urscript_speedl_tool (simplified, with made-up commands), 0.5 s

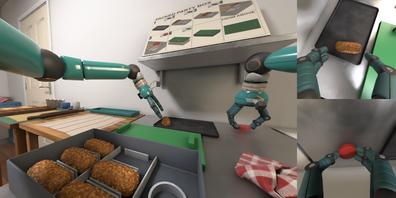R 389 132 394, 12 96 27, -91 -1 41, 37, tips 0 -26 145, 12 30 146, -12 27 146. L 54 97 478, 56 83 -4, -12 3 -99, 92, tips 0 55 145, 12 -54 147, -12 -54 147. Base. Head 24 4. Camera 159, 0 7 100, 100 0 0

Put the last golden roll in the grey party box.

right: speedl(in_tool([0.145, 0.032, -0.128, 0.01, -0.29, -0.01]), a=5)
right: rq_move(209)
right: set_thumb([0.000, -0.001, 0.001])
right: set_index([0.000, -0.005, -0.002])
right: set_middle([0.000, 0.001, 0.000])
left: speedl(in_tool([0.000, 0.000, 0.000, 0.00, 0.00, 0.00]), a=5)
left: rq_move(69)
left: set_thumb([0.000, 0.000, 0.000])
left: set_index([0.000, 0.000, 0.000])
left: set_middle([0.000, 0.000, 0.000])
set_base([0.000, 0.000, 0.000])
set_head([0.00, 0.00])
